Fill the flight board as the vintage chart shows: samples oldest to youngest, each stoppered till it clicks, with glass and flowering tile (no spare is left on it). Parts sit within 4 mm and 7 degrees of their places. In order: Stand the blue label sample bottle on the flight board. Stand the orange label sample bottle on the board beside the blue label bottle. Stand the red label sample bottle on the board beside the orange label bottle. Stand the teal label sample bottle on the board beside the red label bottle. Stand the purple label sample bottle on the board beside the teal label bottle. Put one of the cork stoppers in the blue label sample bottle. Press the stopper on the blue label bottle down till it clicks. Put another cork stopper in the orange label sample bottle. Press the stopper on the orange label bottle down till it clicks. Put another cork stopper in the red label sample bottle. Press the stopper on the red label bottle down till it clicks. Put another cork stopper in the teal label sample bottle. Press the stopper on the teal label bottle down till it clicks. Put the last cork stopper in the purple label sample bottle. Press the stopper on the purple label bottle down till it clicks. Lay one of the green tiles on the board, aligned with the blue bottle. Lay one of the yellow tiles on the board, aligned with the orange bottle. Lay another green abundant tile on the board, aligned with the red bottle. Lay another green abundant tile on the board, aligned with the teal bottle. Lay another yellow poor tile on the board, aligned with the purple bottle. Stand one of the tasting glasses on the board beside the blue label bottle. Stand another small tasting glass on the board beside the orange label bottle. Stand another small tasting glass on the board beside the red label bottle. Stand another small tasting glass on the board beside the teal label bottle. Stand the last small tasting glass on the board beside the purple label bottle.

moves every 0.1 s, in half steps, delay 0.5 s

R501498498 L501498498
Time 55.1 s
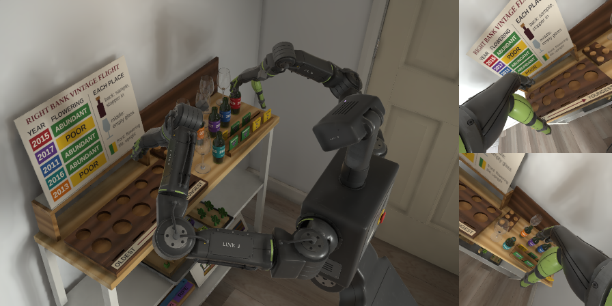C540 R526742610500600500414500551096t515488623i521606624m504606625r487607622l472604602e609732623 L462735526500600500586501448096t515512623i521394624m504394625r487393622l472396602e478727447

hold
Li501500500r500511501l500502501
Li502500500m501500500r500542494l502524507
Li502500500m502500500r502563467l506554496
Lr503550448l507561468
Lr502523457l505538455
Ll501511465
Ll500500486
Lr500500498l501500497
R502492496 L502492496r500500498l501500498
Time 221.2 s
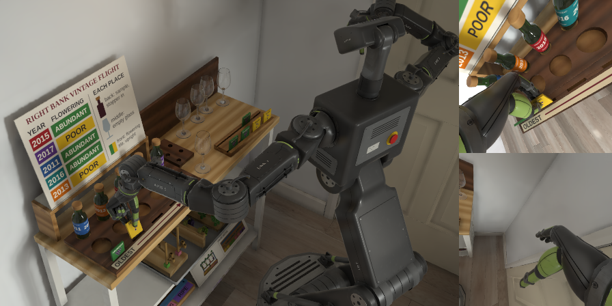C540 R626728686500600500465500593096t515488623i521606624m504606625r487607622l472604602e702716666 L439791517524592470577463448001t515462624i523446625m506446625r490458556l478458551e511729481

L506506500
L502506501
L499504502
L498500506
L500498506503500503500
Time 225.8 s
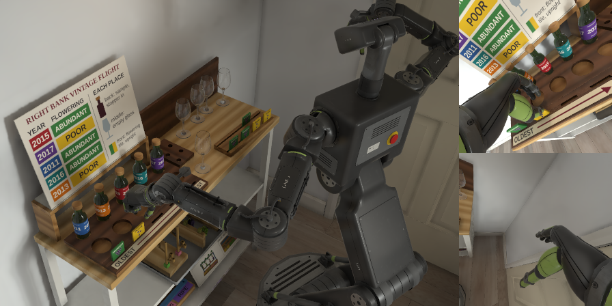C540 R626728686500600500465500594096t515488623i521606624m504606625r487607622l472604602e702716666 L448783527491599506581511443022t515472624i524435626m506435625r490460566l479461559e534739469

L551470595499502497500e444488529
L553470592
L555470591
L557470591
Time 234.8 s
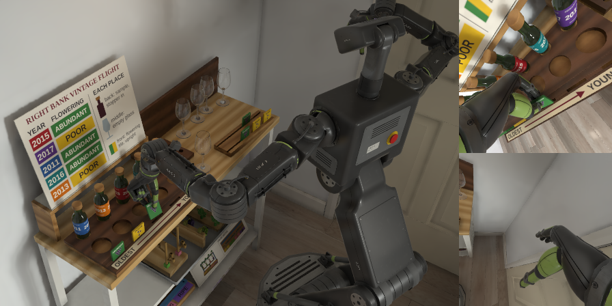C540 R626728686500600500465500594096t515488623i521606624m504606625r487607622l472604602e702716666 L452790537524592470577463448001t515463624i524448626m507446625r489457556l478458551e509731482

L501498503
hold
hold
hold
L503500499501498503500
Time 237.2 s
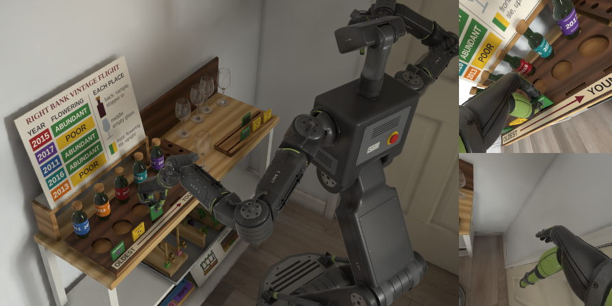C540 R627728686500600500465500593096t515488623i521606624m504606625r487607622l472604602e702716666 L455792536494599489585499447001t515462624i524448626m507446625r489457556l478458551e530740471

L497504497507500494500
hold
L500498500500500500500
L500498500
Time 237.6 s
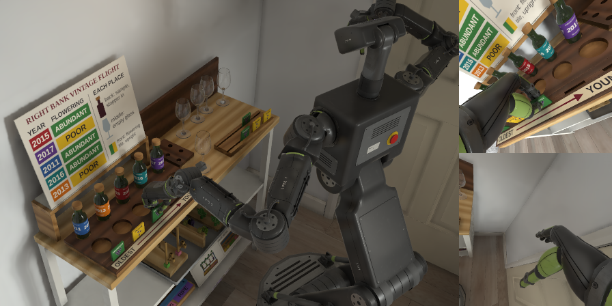C540 R627728686500600500465500594096t515488623i521606624m504606625r487607622l472604602e702716666 L456794534488599501585511448001t515463624i524447626m507446625r489457556l478458551e537743468

Lt503488496i498508497m499504498
Lt501496499i499503499m500502499
L502496501t500501500i500499500m500499500
Lt500503500i500497500m500497500
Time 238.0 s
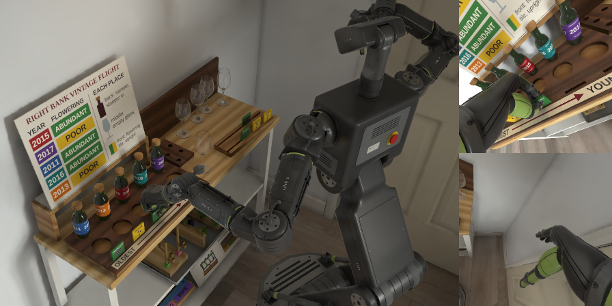C540 R626728686500600500465500593096t515488623i521606624m504606625r487607622l472604602e702716666 L455795534491599505585510448001t516463624i524447626m507446625r489457556l478458551e537743468

Lt500505500i500495500m500495500
L499498502t500506500i500488500m500493500r500502503l500501504
L499496502t500503500i499493499r500501503l500501503
L499482502r500502507l501502505
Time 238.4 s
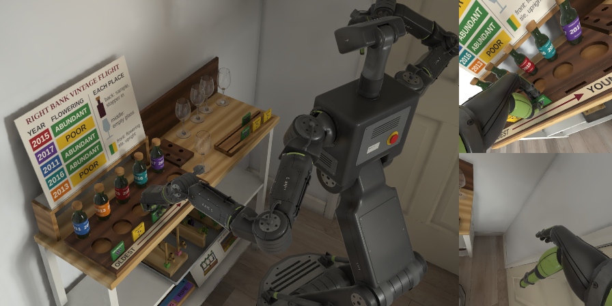C540 R626728686500600500465500593096t515488623i521606624m504606625r487607622l472604602e702716666 L455795534491599505585510448002t516464624i524447626m507446625r489457556l478458551e537743468

L501466503t500499500r500500504l500500503e500498500
L504458510r500500504l500500503
L508460523t500503500i500497500m500497500r500500502l500500503
L512466544r500500502l501500502
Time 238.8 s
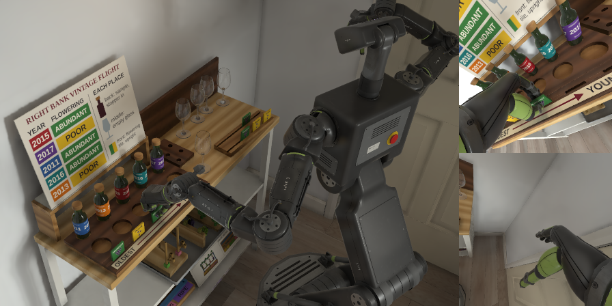C540 R627728686500600500465500593096t515488623i521606624m504606625r487607622l472604602e702716666 L456794534491599505585510448015t515469624i524438626m507439625r490458558l478459553e537743468

L517470562r500500502
L524468577l501500501e458498517
L530464589500502500500r500501501e446496525
L532462594l500501501e435486531
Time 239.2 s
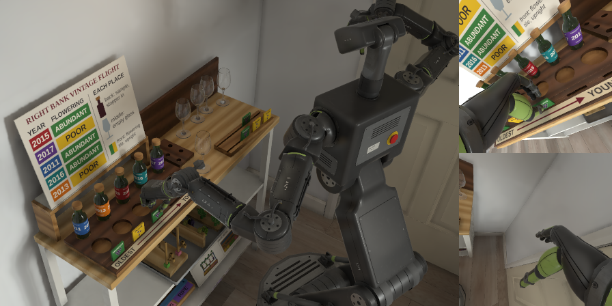C540 R626728686500600500465500593096t515488623i521606624m504606625r487607622l472604602e702716666 L456788535491599505585511448017t515469624i523437625m507437625r490459563l478460557e536742468

L533464592e430478538
L535464591499502497500e425472544
L537464592e422464552
L540464591500502500500e423458559
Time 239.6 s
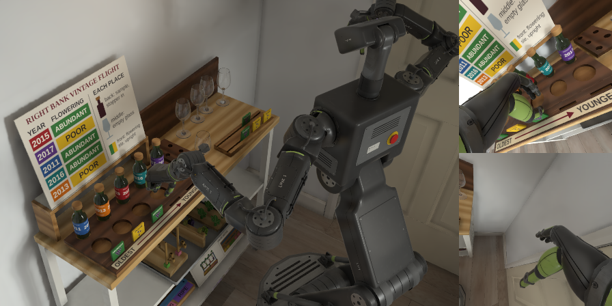C540 R626728686500600500465500594096t515488623i521606624m504606625r487607622l472604602e702716666 L461781549491599505585511448022t515472624i523434625m507435625r490459565l479460559e527740472

L541462589500502500500e426452567
L544464590501504498500e428448578
L544466590
L547474589500502500500
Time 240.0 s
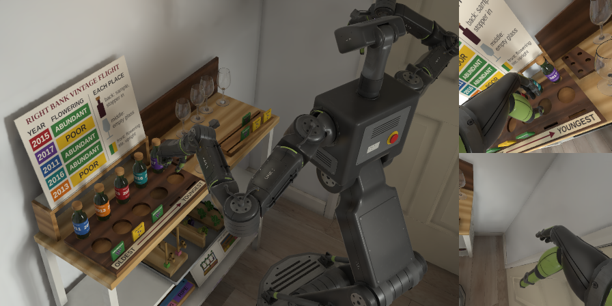C540 R626728686500600500465500594096t515488623i521606624m504606625r487607622l472604602e702716666 L468773569492600505584510447022t515472624i523434625m507434625r490460566l478461560e511734481

L550482588500502500500
L551494589e459444613
L551506589500502500500e468446617
L553516585500504500500e479460617
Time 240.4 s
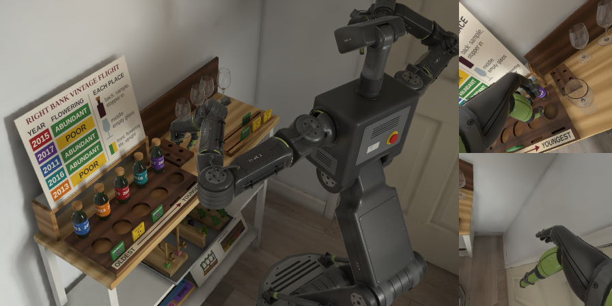C540 R626728686500600500465500593096t515488623i521606624m504606625r487607622l472604602e702716666 L477765589492600505583509445022t515472624i523434625m507434625r490460566l478461560e496723498

L555526582e488472616
L555528580501502498500
L556528578
L559528577500502500500
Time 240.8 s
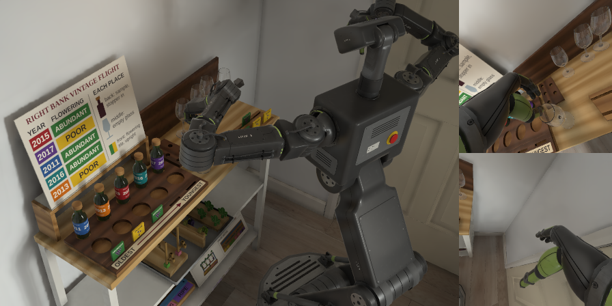C540 R626728687500600500465500594096t515488623i521606624m504606625r487607622l472604602e702716666 L488763609492600505583509444022t515472624i523434625m507434625r490460566l478461560e486711522

L561530578
L561530576503502499500e528508608
L561530576503502499500e533512601
L562530574e539516597
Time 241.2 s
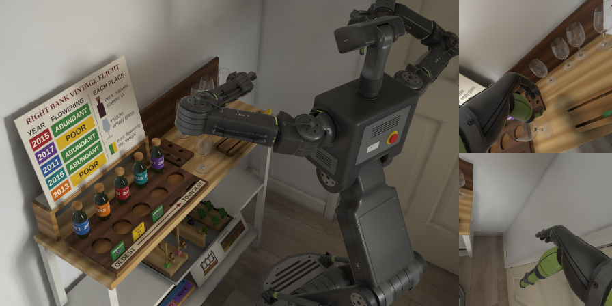C540 R626728687500600500465500594096t515488623i521606624m504606625r487607622l472604602e702716666 L500769627493600504582508443022t515472624i523434625m507434625r490460566l478461560e485707548

L562530569500502500500e544520590
L555524560e542520574
L545520547e537518557
L532520533
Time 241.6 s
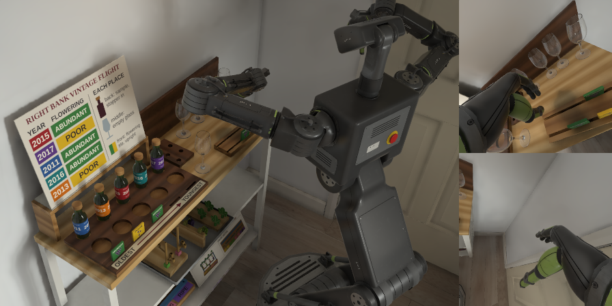C540 R627728687500600500465500594096t515488623i521606624m504606625r487607622l472604602e702716666 L513776644494600505581508442022t515472624i523434625m507434625r490460566l478461560e491709572

L518522519
L508512508
hold
hold
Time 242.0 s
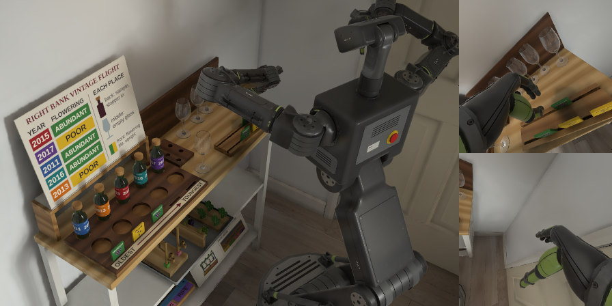C540 R627729687500600500465500594096t515488623i521606624m504606625r487607622l472604602e702716666 L526782659494600504580507441022t515472624i523434625m507434625r490460566l478461560e500713589

L500498496
hold
L502506494500502500500
L503516493
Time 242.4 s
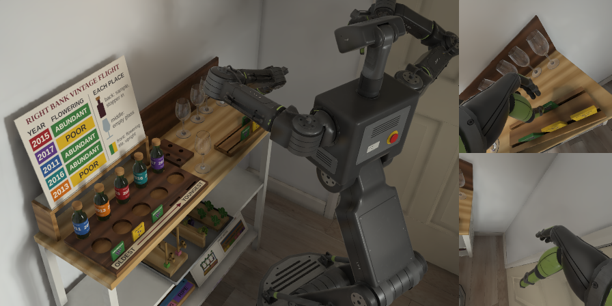C540 R627728687500600500465500594096t515488623i521606624m504606625r487607622l472604602e702716666 L530786663494600504581508441022t515472624i523434625m507434625r490460566l478461560e503716593

L502526494500502500500
L501530498
L499530497500502500500
L499526497t500496500i500503500m500504500
L500518496e503504503
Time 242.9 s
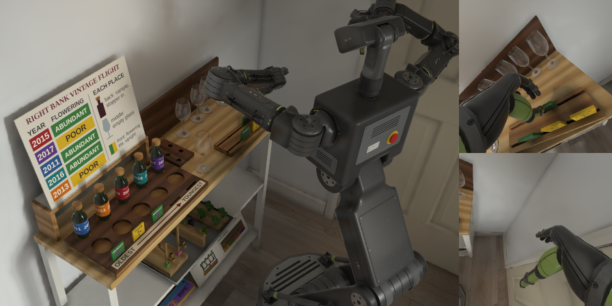C540 R627728687500600500465500593096t515488623i521606624m504606625r487607622l472604602e702716666 L530787663494600504580508440022t515472624i523434625m507434625r490460566l478461560e502717593

L501508498t500496500i500503500m500504500
Lt500496500i500504500m500504500
L499498497t500496500m500504500
Lt500496500i500504500m500504500
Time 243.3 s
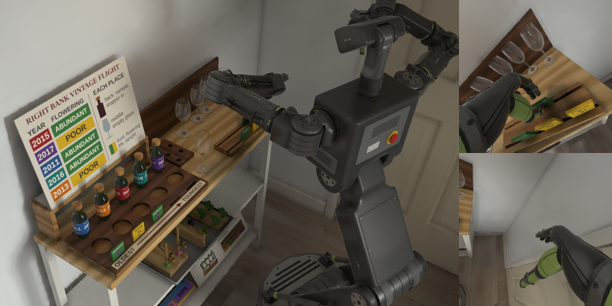C540 R627728687500600500465500594096t515488623i521606624m504606625r487607622l472604602e702716666 L530794663494600504579508439022t515472624i523434625m507435625r490460566l478461560e503721593

Lt500496500i500504500m500504500
Lt499496500i500504500m500504500
Lt499496500i500504500m500505500
Lt500501500i500504500m499500500
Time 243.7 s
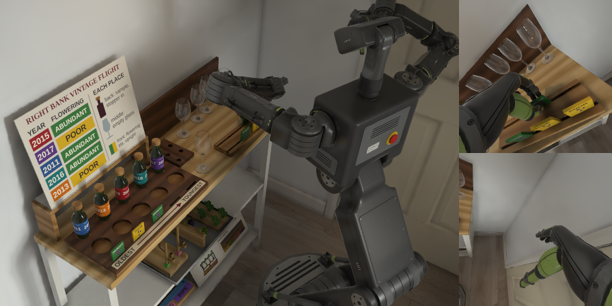C540 R627728687500600500465500594096t515488623i521606624m504606625r487607622l472604602e702717666 L530796663494600504579508439012t515467624i524439625m507440625r490460566l478461560e503721594

Li500505500
Lt501492497i500501499m499503498
Lt501485495i499503498m500507497r500500497l501500498
Lt501481493i498505497m500508496
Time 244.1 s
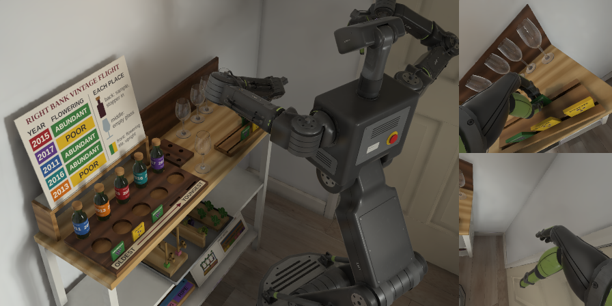C540 R627728687500600500465500593096t515488623i521606624m504606625r487607622l472604602e702717666 L530796663494600504579508439004t515463625i524444625m507444625r490460566l478461560e503721594

Lt501483494i498507497r500500497l501499497
Lt501485495m499508497r500500497l501499497
hold
L500498496r500500497l500500498
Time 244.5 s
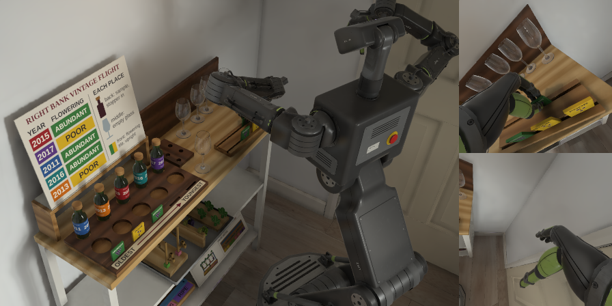C540 R627728687500600500465500594096t515488623i521606624m504606625r487607622l472604602e702717666 L530796663494600504579508439003t515463624i524445625m506445625r490460566l478461559e503721594

L499498493
Lm500508496r500499497l500500498
hold
Lr500499498l500499498
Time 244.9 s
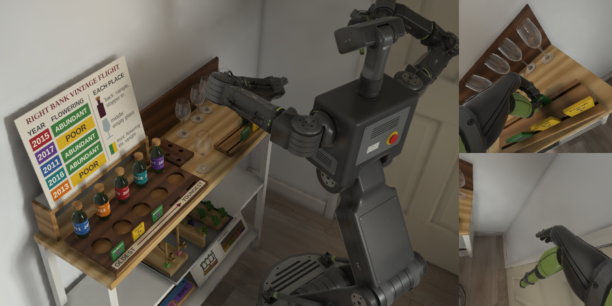C540 R627728687500600500465500593096t515488623i521606624m504606625r487607622l472604602e702717666 L530796663494600504579508439001t515461624i523445625m506445625r490460562l479460556e503721594

hold
L499490497
L499474497r500499499l500499499
L487462495
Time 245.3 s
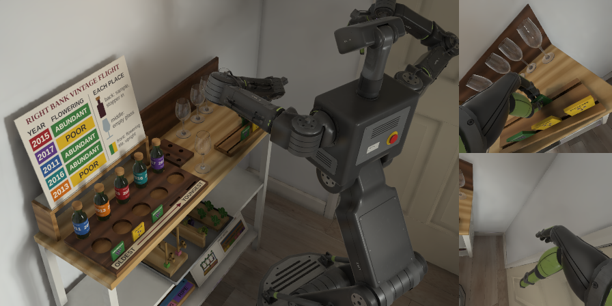C540 R627728687500600500465500594096t515488623i521606624m504606625r487607622l472604602e702717666 L530796662494600504579508439001t515461624i523445625m507446625r490459558l478460553e503721593

L468460484501500498500
L450460470499500497500r500499499
L440456453497500497500e461466438
L434450440495500496500e458464424
L433446433493498495500e457466410
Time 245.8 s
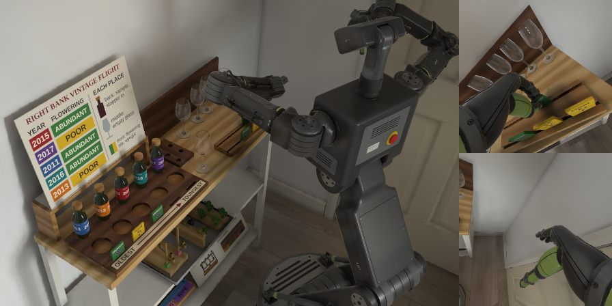C540 R627728687500600500465500594096t515488623i521606624m504606625r487607622l472604602e702717666 L530792662494600504579508439001t515461624i523445625m507446625r490458557l478459552e502718592

L435446427492498494500e465470407
L438444426492500492500e473470404
L439446424492500492500
L441446423490498492500
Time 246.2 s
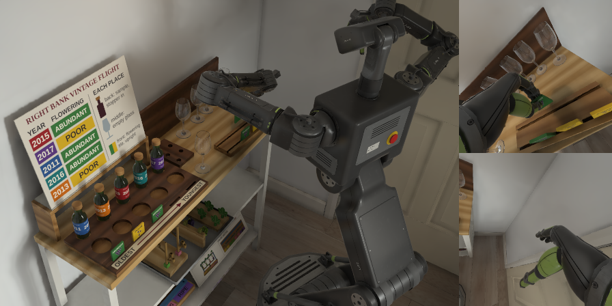C540 R626728687500600500464500593096t515488623i521606624m504606625r487607622l472604602e702716666 L519783655495600503579506439001t515461624i523445625m507446625r490457556l478458551e493712578

L442446421490498492500
L443446419490498493500
L444450418488500493500
L444458416489500491500
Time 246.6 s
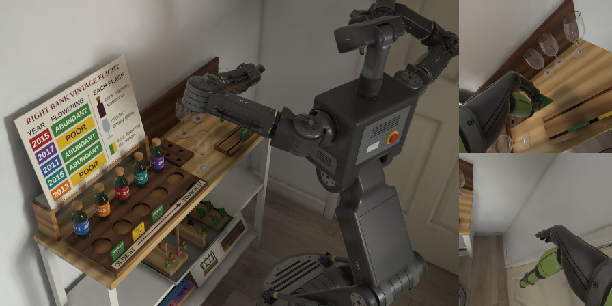C540 R627728687500600500465500593096t515488623i521606624m504606625r487607622l472604602e702716666 L505772639500600498580498440001t515461624i523445625m507446625r490457556l478458551e486706556

L446468412489498491500e509510417
L446482406487498490500i499506498m499509496e512516420
L448502407487498490500
L450522407489498491500
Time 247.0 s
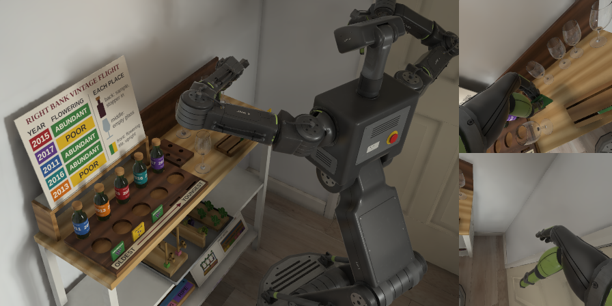C540 R626728687500600500465500593096t515488623i521606624m504606625r487607622l472604602e702716666 L492761622506599491580490441001t515461624i523445625m507446625r490457556l478458551e485706536

L455540412490500492500
L460552416492500494500
L465562418492498494500
L469566420492498494500
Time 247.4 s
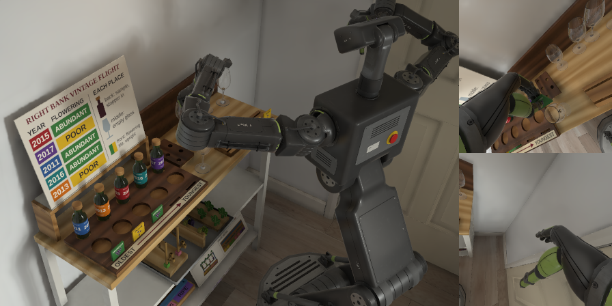C540 R626728687500600500464500593096t515488623i521606624m504606625r487607622l472604602e702716666 L480755602513598482580479443001t516461624i524445625m507446625r490457556l478458551e488710518

L471568418493500495500
L475566420494500498500
L482560425496500498500
L489552433496500498500e534530460
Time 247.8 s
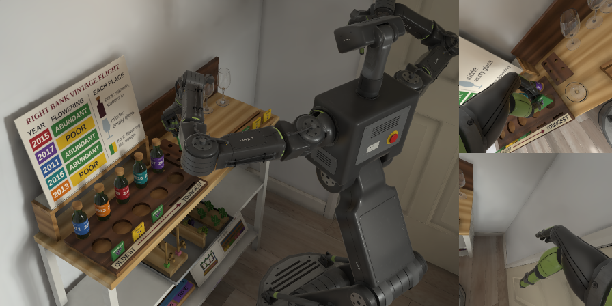C540 R626728687500600500465500593096t515488623i521606624m504606625r487607622l472604602e702716666 L471765583519595476578470446001t516462624i524445625m507446625r490457556l478458551e492719504

L498544447
L503534467
L507522479498500499500
hold
